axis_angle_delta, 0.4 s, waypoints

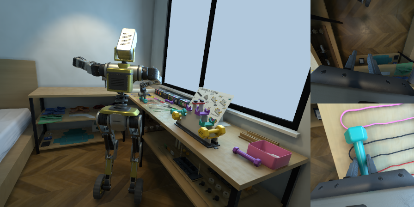R 629 -91 22, 36 -2 -93, 47 -86 20, 25. L 421 270 180, 0 0 -100, -20 98 0, 32. Base. Camera -1186 -319 471, 97 4 -25, 6 -100 8

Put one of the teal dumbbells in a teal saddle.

right position: 0.1 0.0 7.0; rotation: 0.14 -0.81 -0.57 0.3; gripper: 0.0
left position: 0.0 0.0 0.0
base: 0.0 0.0 0.0
